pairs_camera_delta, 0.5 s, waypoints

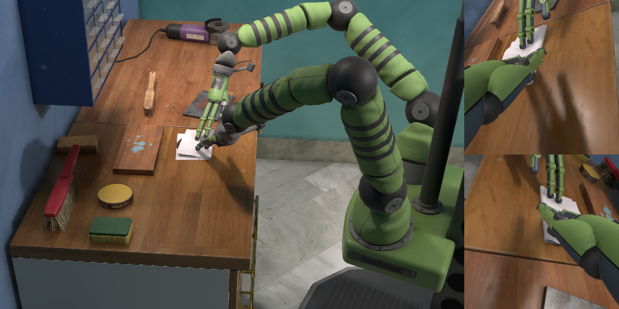R -39 -101 2110, 1 81 58, -42 53 -74, 32, tips 63 122 85, 27 163 112, 4 175 118. L -27 54 1869, 1 87 49, 49 43 -76, 32, tips 63 -122 85, 27 -162 112, 4 -175 118. Camera 1921, 2 -84 -54

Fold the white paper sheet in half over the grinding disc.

R: position x=-15 y=+6 z=-8 rotation rx=+0.5 ry=+0.2 rz=-0.3 grip=-1 thumb thumb_x=+0 thumb_y=+0 thumb_z=+0 index index_x=+0 index_y=+0 index_z=+0 middle middle_x=+0 middle_y=-1 middle_z=+2 | L: position x=-2 y=+7 z=-8 rotation rx=-0.5 ry=+0.2 rz=-0.4 grip=-1 thumb thumb_x=+0 thumb_y=+0 thumb_z=+0 index index_x=+0 index_y=+0 index_z=-1 middle middle_x=+0 middle_y=+3 middle_z=+4
